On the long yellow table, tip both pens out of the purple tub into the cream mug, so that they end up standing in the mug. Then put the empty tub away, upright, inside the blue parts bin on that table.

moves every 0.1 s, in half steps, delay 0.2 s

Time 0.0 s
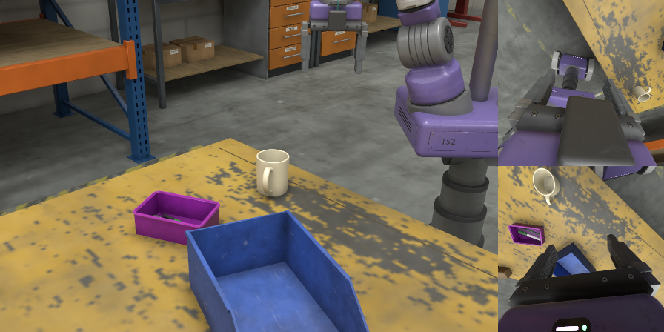C525 R541574515500600500600500496094e577501579 L637564484500600500400500504094e686506541

hold
R500504500 L500504500
R500514500e500512500 L500512500e500512500
R500526500e500528500 L500526500e500528500
R500538500e500540500 L500538500e500540500
R500546500e500542500 L500546500e500542500
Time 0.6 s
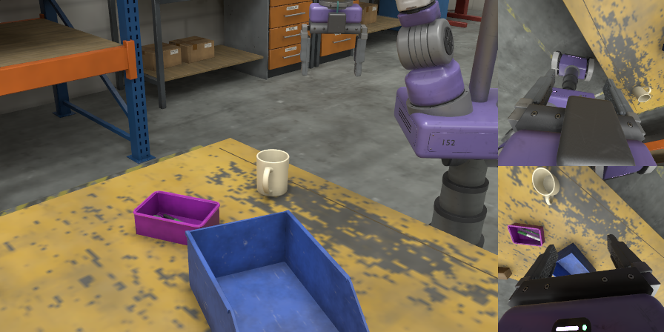C525 R541576515500600500600500496094e577502579 L637566484500600500400500504094e686507541

R500552500e498542499 L500552500e500542500
R500546500e498542499 L500548500e500542500
R500542500e500542500 L500540500e500542500
R500540500e500542500 L500538500e500542500
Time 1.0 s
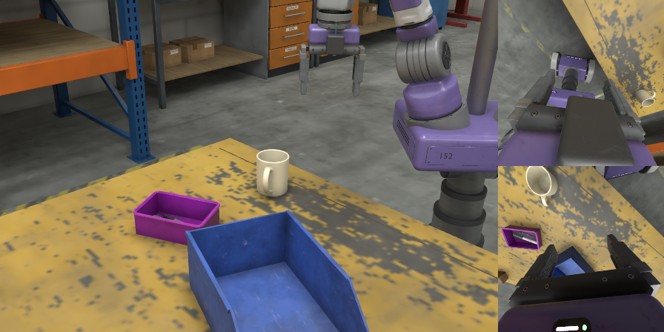C525 R541587515500600500600500496094e577511579 L637576484500600500400500504094e686515541

R500540500e500542500 L500540500e500542500
R500540500e500542500 L500542500e500542500
R500544500e500542500 L500544500e500542500
R500544500e500542500 L500542500e500542500
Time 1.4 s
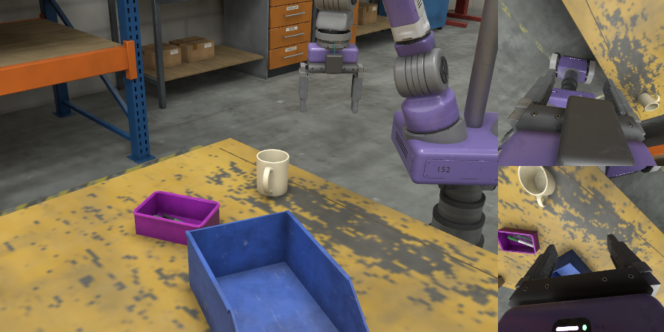C525 R541596515500600500600500496094e577520579 L637585484500600500400500504094e686525541

R500542500e500542500 L500542500e500542500
R500540500e500542500 L500542500e500542500
R500540500e500542500 L500540500e500542500
R500540500e500542500 L500540500e500542500
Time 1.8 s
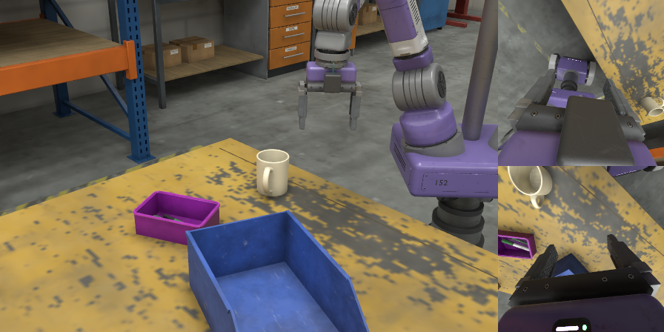C525 R541605515500600500600500496094e577529579 L637595484500600500400500504094e686534541

R500536500e502542501 L500536500e500542500
R500526500e502538501 L500526500e500538500
R500512500e502522501 L500512500e500522500
hold
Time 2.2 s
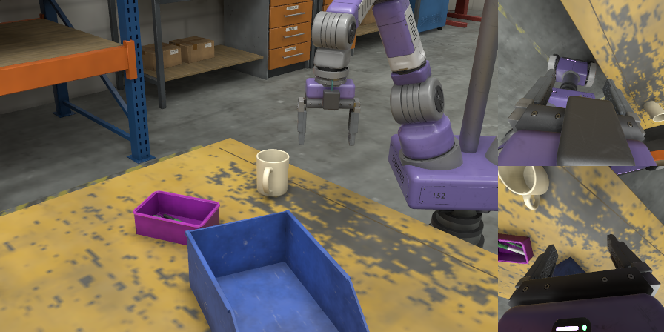C525 R541613515500600500600500496094e577538579 L637603484500600500400500504094e686543541

hold
hold
hold
R453510500504486502494
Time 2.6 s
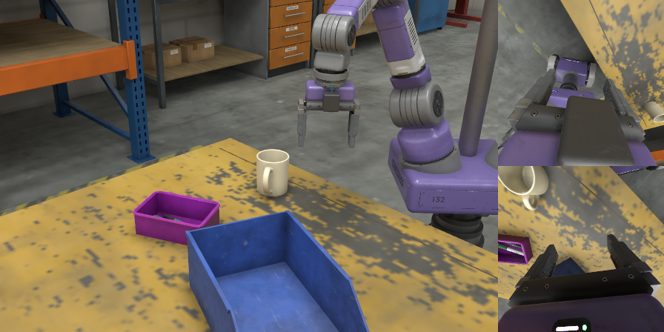C525 R541614515500600500600500496094e577541579 L637603484500600500400500504094e686546541

R406518498508470506488
R388524498510464507500
R394524499510464507482
R401520500510462507500
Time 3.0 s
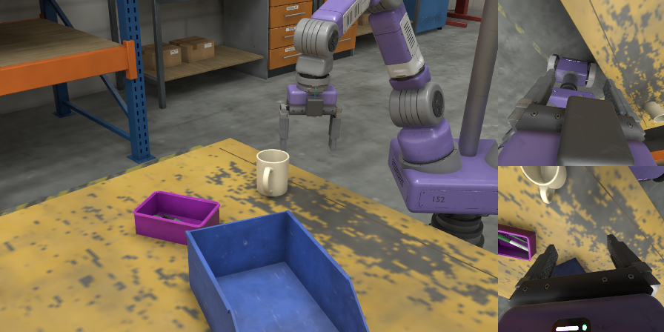C525 R531616515498600503600502507094e573543574 L638603484500600500400500504094e686546541

R405520500509462509487
R411522500509464509500
R417520499509464509494
R424520497511462510500
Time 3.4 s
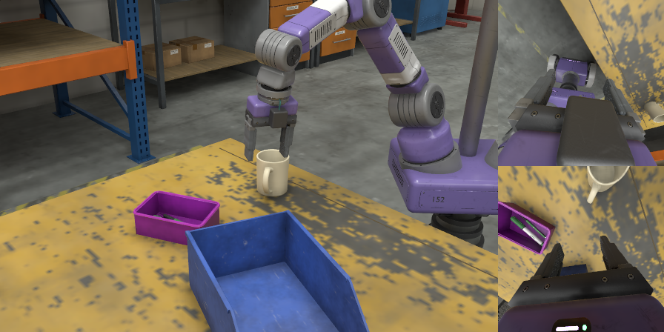C525 R510620515492599509594505534069e564551564 L637603484500600500400500504094e686546541

R430522498512462508494
R436520499510464507500
R441520499509464509494
R448520498509464509500
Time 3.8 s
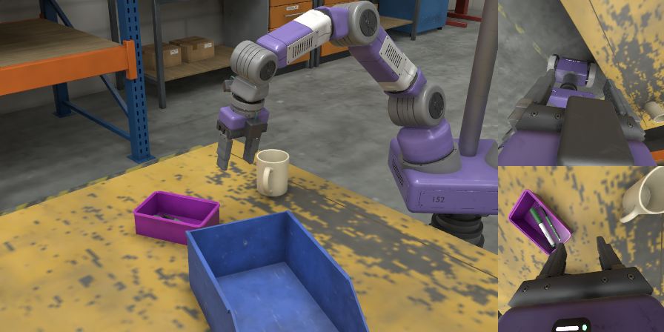C525 R491626514483597514578505562057e557559557 L637604484500600500400500504094e686546541

R454520498510464507494
R459520498510464507500
R463520498509462509494
R472520498510462507500
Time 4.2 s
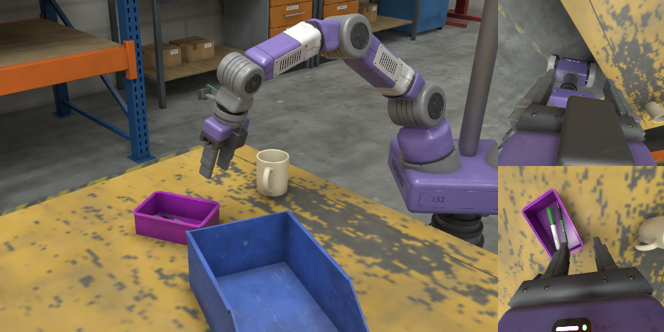C525 R481629514475596515561504579045e553565554 L637604484500600500400500504094e686546541

R478518499508466506500
R487512499505480504500
hold
hold
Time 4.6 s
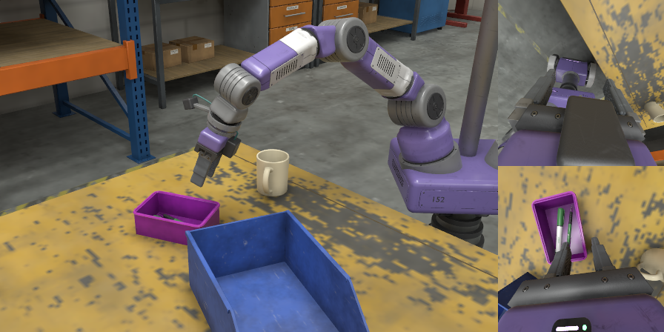C525 R475634514466593513537500593039e551567554 L637604484500600500400500504094e686546541

R502530501500500500492
R503560499
R502568501
R500556500
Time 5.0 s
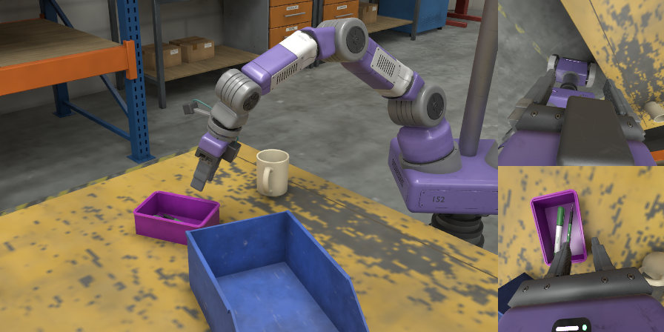C525 R474639514465593513534500594039e551567554 L638603484500600500400500504094e686546541

R500542500
R500530500
R500516500
hold
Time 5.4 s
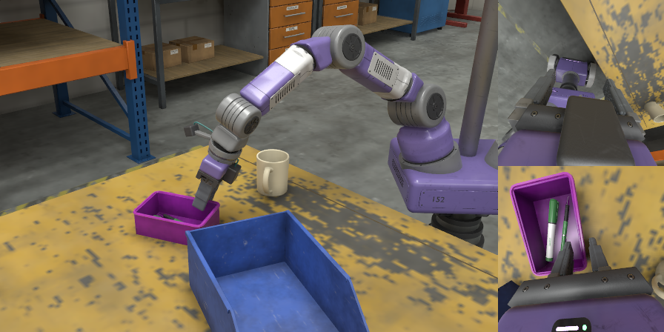C525 R474650514465593513534500594031e549571552 L637604484500600500400500504094e686546541

hold
R500498500500500500468
hold
hold
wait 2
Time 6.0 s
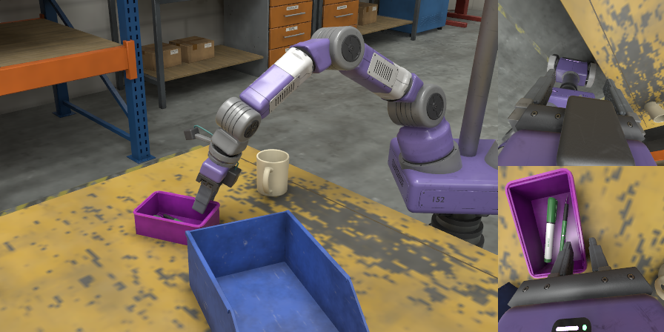C525 R474651514465593513534500594031e549571552 L637604484500600500400500504094e686546541

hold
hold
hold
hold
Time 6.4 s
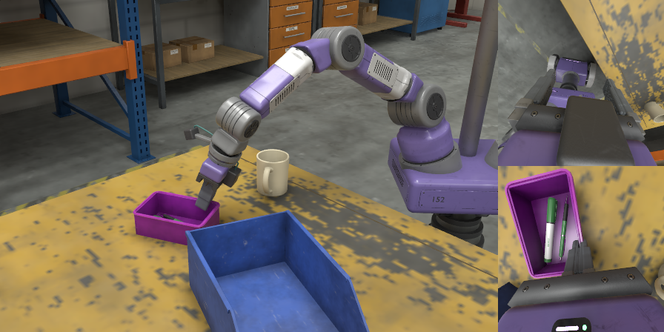C525 R474651514465593513534500594002e549571552 L637604484500600500400500504094e686546541

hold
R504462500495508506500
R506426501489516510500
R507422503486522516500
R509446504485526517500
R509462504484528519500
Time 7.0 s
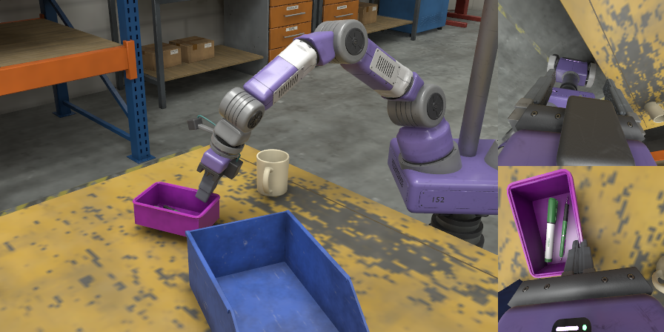C525 R475645514463592512538504593002e552566554 L637604484500600500400500504094e686546541

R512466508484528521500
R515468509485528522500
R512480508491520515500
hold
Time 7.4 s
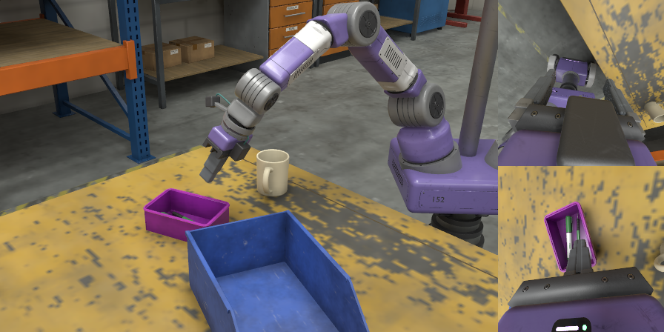C525 R477633515451587510555522581000e558558557 L637604484500600500400500504094e686546541

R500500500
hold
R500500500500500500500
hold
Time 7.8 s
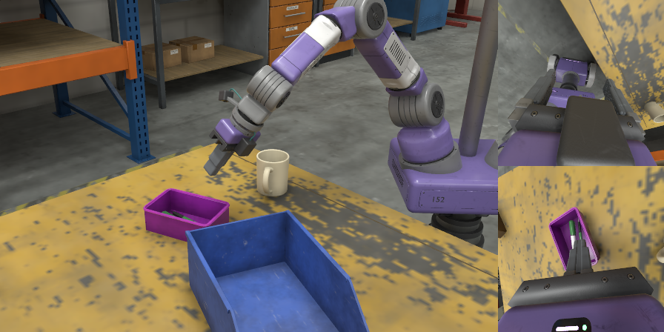C525 R479630516446584511560529574000e561555559 L637604484500600500400500504094e686546541

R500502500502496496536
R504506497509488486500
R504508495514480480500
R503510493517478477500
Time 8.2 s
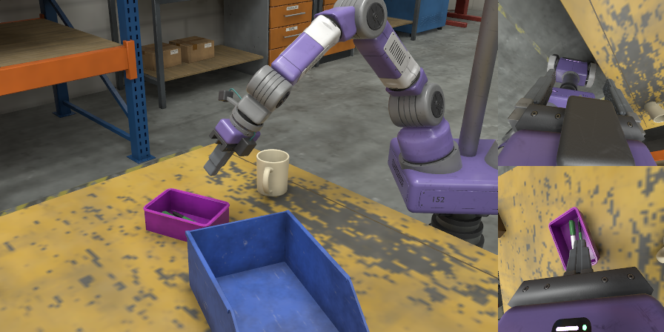C525 R479631516447584510560528575000e561555559 L637604484500600500400500504094e686546541

R503510493517478477500
R504510495517478477500
R504508497514480480500
hold
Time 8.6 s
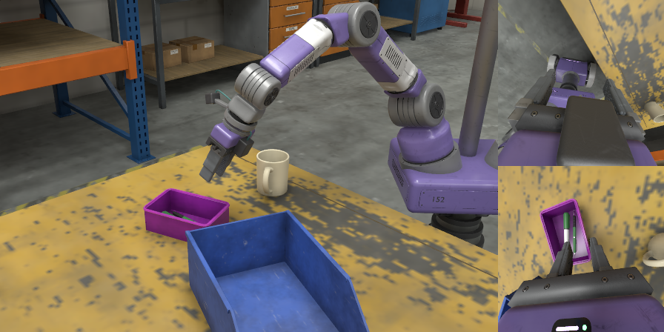C525 R480632515459590513550510586036e557560556 L637604484500600500400500504094e686546541

hold
R502500501500500500500
R500500500
hold
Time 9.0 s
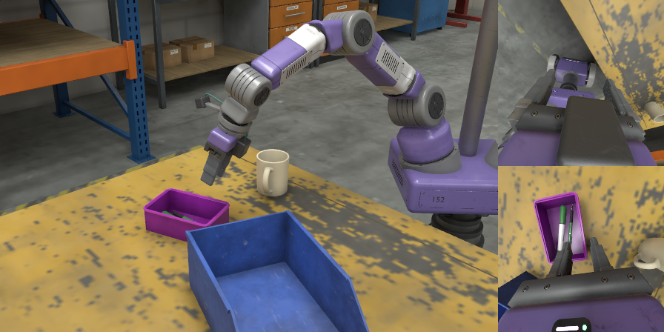C525 R480633514466593516543500590036e554563554 L637604484500600500400500504094e686546541

hold
R500532500502500501496
R500564500
R500572500
R500558500
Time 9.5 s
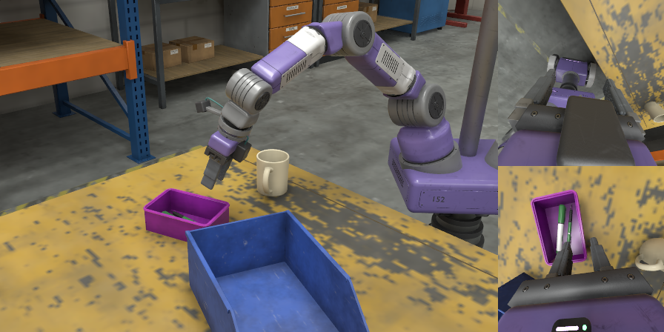C525 R480638514466593516543500590036e554564554 L638603484500600500400500504094e686546541

R502542501
R500528500
R500514500
R500506500
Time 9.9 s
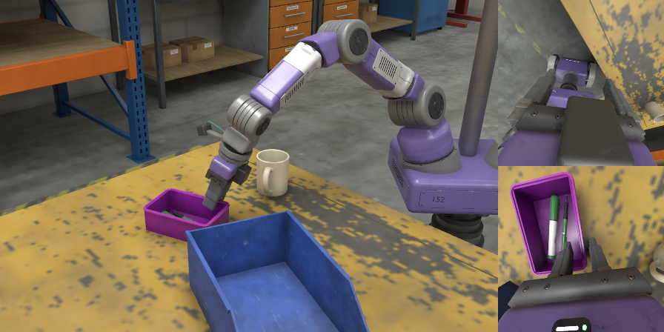C525 R480649514466593517543500590032e552567552 L637604484500600500400500504094e686546541

R500500500
R500500500500500500468
hold
hold
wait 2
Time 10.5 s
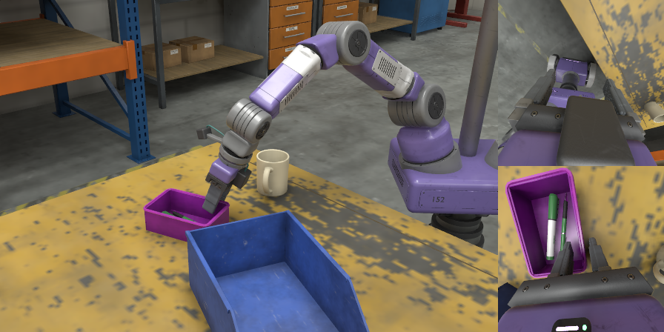C525 R480651514466593516543500590032e552568551 L637604484500600500400500504094e686546541

hold
hold
hold
hold
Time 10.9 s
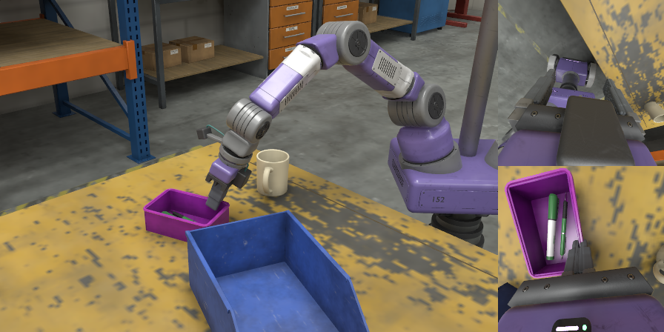C525 R480651514466593516543500590001e552568551 L637604484500600500400500504094e686546541

hold
R502460501496506505500
R504424502489514508500
R505424503486520516500
R505446503486524520500
R507460503486526520500
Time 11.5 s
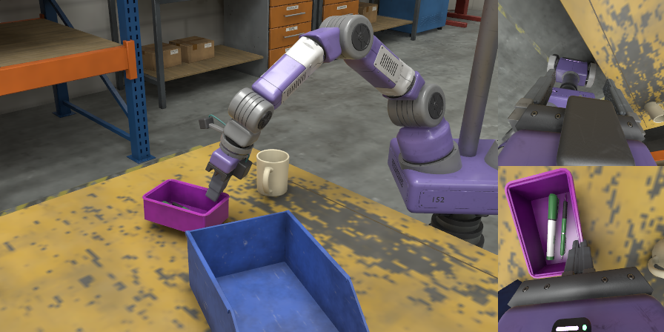C525 R481643515464592515547504588001e554564554 L637604484500600500400500504094e686546541

R507464508485528522500
R511466510487528523500
R513472510489526524500
R515478511491526524500
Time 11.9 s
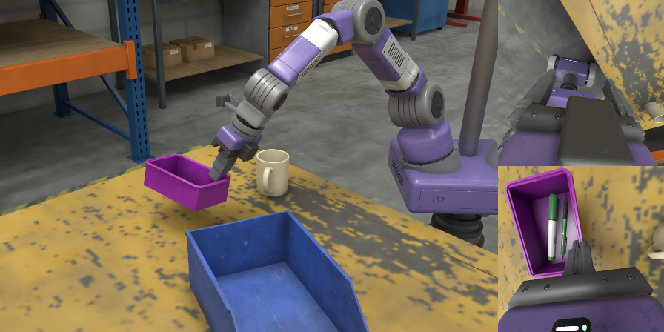C525 R482633516453587513561522576001e560556557 L637604484500600500400500504094e686546541

R516482512493528525500
R518486513493528525500
R520490514494526526500
R519496516495528524500
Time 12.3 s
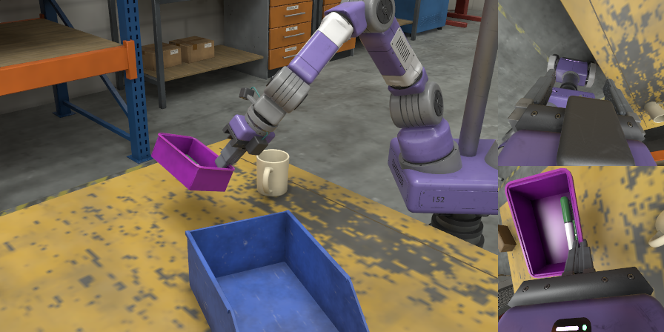C525 R485628518441578518569539561001e566552559 L637604484500600500400500504094e686546541

R521500516497528525500
R520504518499528526500
R521506516499526526500
R521508516499526526500
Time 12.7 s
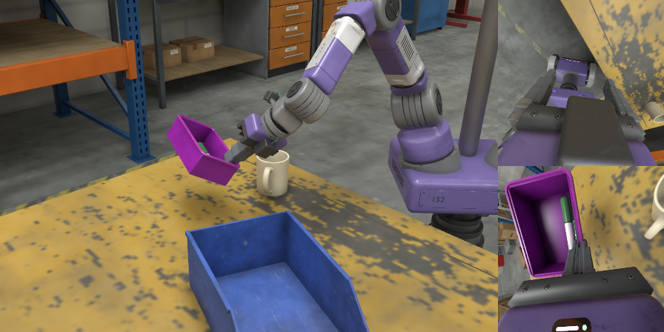C525 R490627521431567528571554545001e569550557 L637604484500600500400500504094e686546541

R521512516502528525500
R521514516503528526500
R521516516505528527500
R519518516506526525500
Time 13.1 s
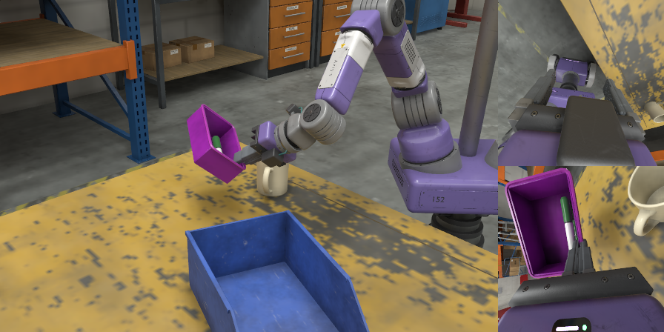C525 R494628525427553543567568530001e570553551 L637604484500600500400500504094e686546541

R517520515507526523500
R517522515509528524500
R515522511509526524500
R510514507507516514500
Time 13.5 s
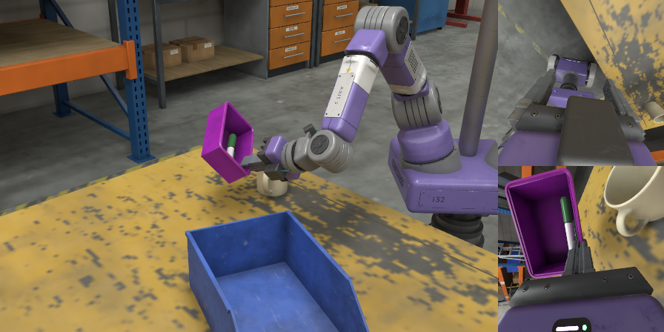C525 R498632528428539557559578522001e570560540 L637604484500600500400500504094e686546541

hold
hold
hold
R490496498493504514500
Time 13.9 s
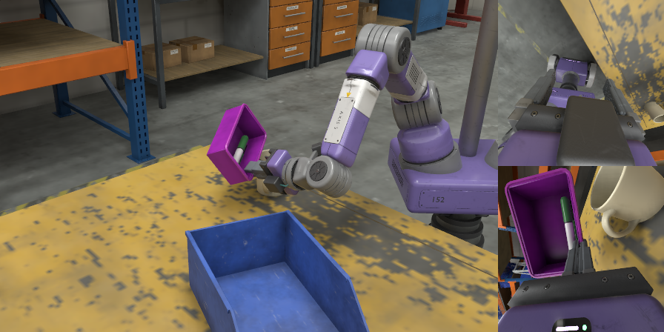C525 R501635530433527570552584518001e570566533 L637604484500600500400500504094e686546541

R481492498485508528500e492514494
R480492500483510532500
R484492501483510532500
R487490500482508534500
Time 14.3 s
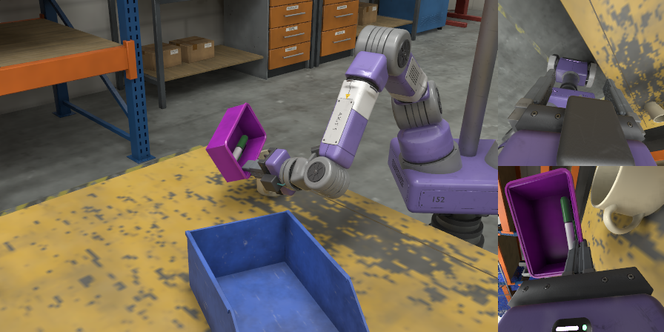C525 R499634530433524570543589511001e569568532 L637604484500600500400500504094e686546541

R490490502480506533500
R494488504480506533500
R496488503483506532500
R500492500491502533500
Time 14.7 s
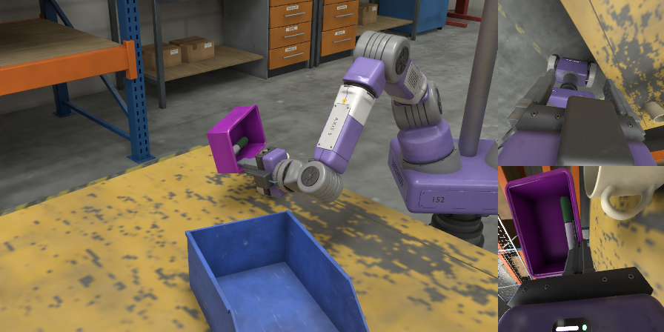C525 R496633530432517572520598496001e569570530 L637604484500600500400500504094e686546541

R503496499498500537500
R507496499505500537500
R507494499505500537500
R510492498503498537500
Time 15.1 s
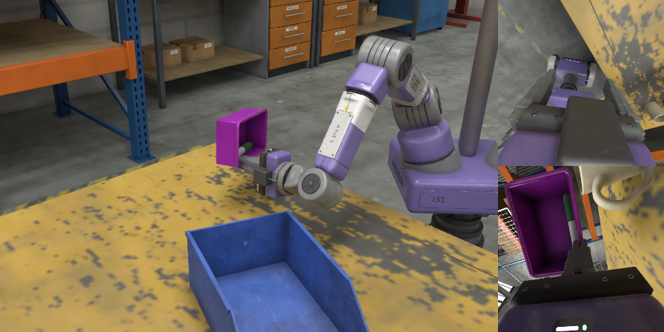C525 R495631531431506572495599487001e570573527 L637604484500600500400500504094e686546541

R512488499501496536500
R515482501493494534500
R516476503483492532500
R518474504479490530500
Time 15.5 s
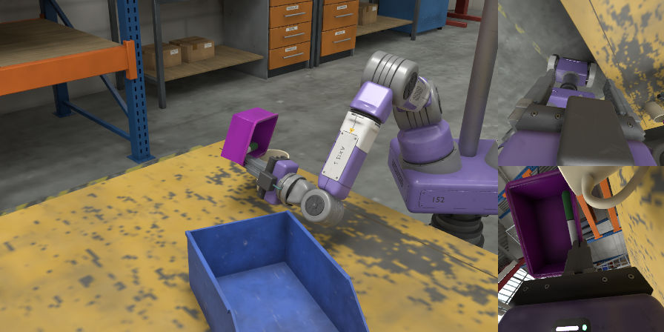C525 R497629530431485571468594489001e573580521 L637604484500600500400500504094e686546541

R520476505479488530500
R523478507482486529500
R525480507482486529500
R527482508484486530500e512484503
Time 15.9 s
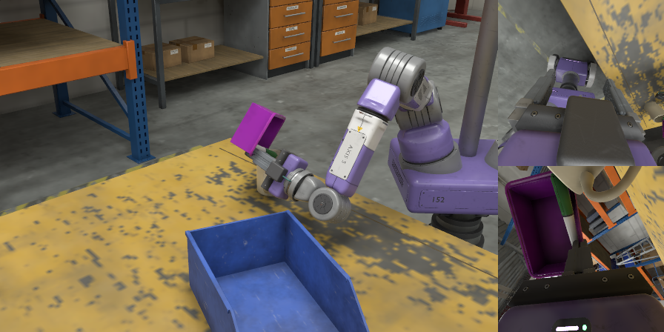C525 R501624531430479568448581473001e576577521 L637604484500600500400500504094e686546541

R530486507484486530500
R532492508486484531500
R533494509487482532500e538508480
R535496510487480532500e548514474
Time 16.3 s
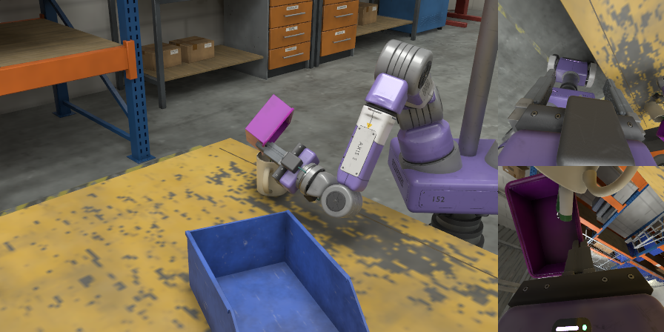C525 R507620533428471564436564457001e579573522 L637603484500600500400500504094e686546541

R533498509487482527500e548518472
R519500507492490516500e531514481
hold
R500500500499500502500
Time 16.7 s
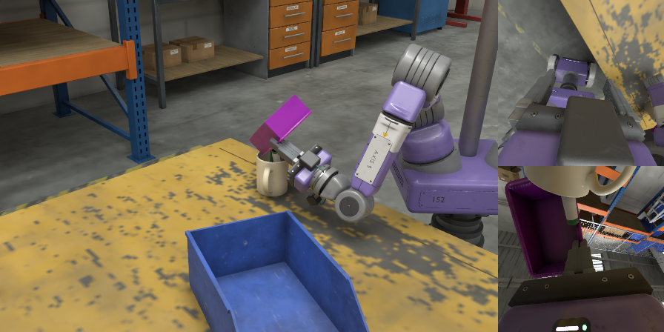C525 R514619535428462557431546444001e588576517 L637604484500600500400500504094e686546541

R500500500
hold
hold
R498452499506498496500
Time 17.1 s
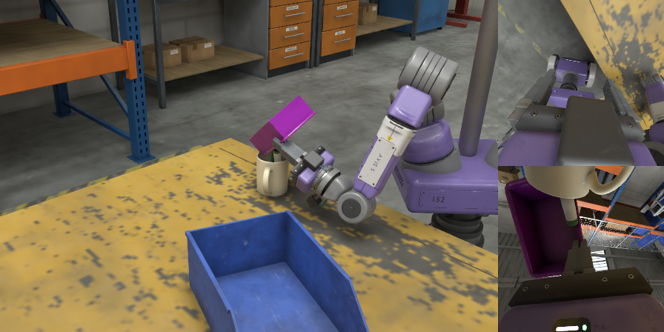C525 R515619535428459556431541440001e589577516 L637604484500600500400500504094e686546541

R499410497513494495500
R500418496521490492500
R498450490530486492500
R494468484534484489500
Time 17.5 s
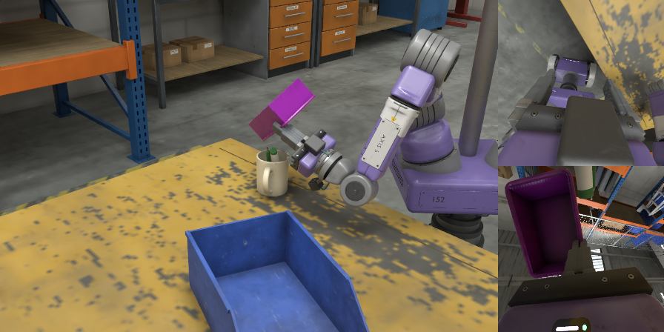C525 R515607535425458551434546441001e591569521 L638603484500600500400500504094e686546541

R495472482534484489500
R496474480534484489500
R496478476534484489500
R495480473534484489500
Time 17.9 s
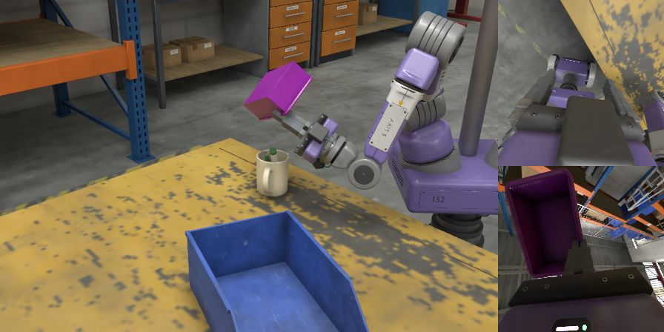C525 R514600531417454531445565448001e594561526 L637604484500600500400500504094e686546541

R496480471533484491500
R496484467533484491500
R495486464534484489500
R494488462532484488500
